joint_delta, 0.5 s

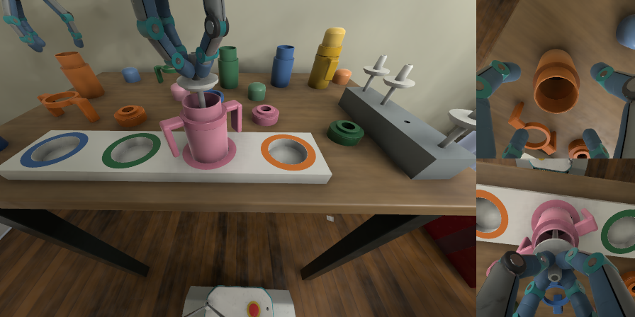R joints 103 18 -80 94 100 -82 43, 352 57 948, -1 -1 -100, 60 80 -1, 7, tips 0 -10 123, 9 0 122, 0 11 123, -12 0 122. L joints 80 54 -69 45 -89 91 1, 602 440 928, 0 0 -100, 99 -10 0, 87, tips 0 50 123, 50 0 123, 0 -50 123, -50 0 123. Torso joints 404. Base. Camera 159 3 998, 70 2 -71, 3 -100 0

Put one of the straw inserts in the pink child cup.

R490498492504488509503493t500513493i484500490m500481489r516500490 L500500500502500499502501t500500500i500500500m500500500r499500500
